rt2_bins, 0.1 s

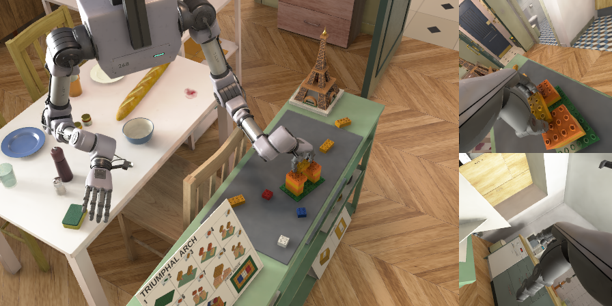R 455 -289 1103, 54 -45 -71, 79 -1 61, 96, tips 15 -12 123, 26 105 124, 5 106 125, -16 106 122, -40 102 103. L 393 465 900, 0 -1 -100, 29 -96 1, 57, tips 15 -10 124, 24 -82 125, 5 -82 124, -12 -43 55, -28 -40 51. Base. Camera 1493 -302 2356, -63 27 -72, 42 91 -3

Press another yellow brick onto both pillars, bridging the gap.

0 128 128 128 128 128 128 0 128 128 128 128 128 128 128 128 128 128 128 128 128 128 128 129 130 133 130 127 128 146 126 149 130 129 119 129 128 120 129 128 128 128 128 128 128 128 128 128
